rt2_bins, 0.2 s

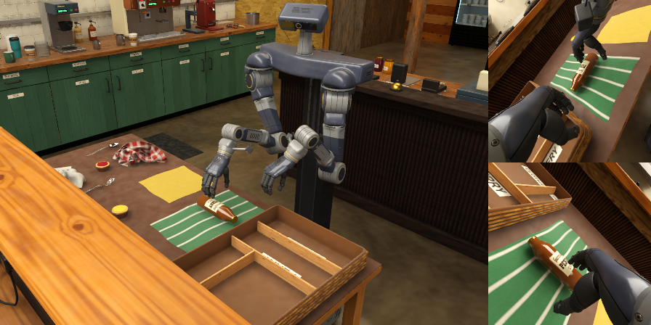R 480 -32 86, 1 0 -100, 98 21 1, 83, tips 15 -2 124, 21 95 126, 4 96 126, -13 96 121, -28 97 106. L 385 175 140, 0 0 -100, -88 48 0, 31, tips 15 -24 124, 21 -70 126, 4 -70 125, -12 -70 122, -28 -73 109. Base. Camera 1471 1140 964, -62 -65 -44, -72 69 0

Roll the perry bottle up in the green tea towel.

0 120 122 129 127 129 136 33 128 128 128 128 128 128 128 128 128 128 128 128 128 128 128 129 124 126 128 128 126 173 128 128 128 128 128 128 128 128 128 128 128 128 128 128 128 128 128 128
